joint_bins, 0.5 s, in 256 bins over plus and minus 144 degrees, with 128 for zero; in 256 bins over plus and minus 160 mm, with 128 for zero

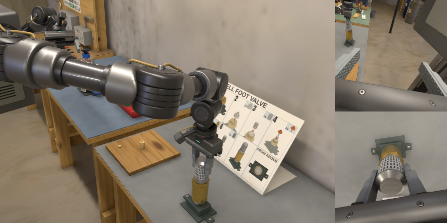R joints 83 65 -98 85 -75 -2 112, 474 -540 959, 0 0 -100, 4 100 0, 44. L joints 41 43 -24 125 -69 37 -116, 357 118 1190, -34 -92 -22, -94 34 4, 110. Torso joints 845. Camera -145 -1073 1601, 58 66 -48, 75 -66 2

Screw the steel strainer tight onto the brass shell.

125 128 133 128 126 127 166 80 128 128 128 128 128 128 128 255 128
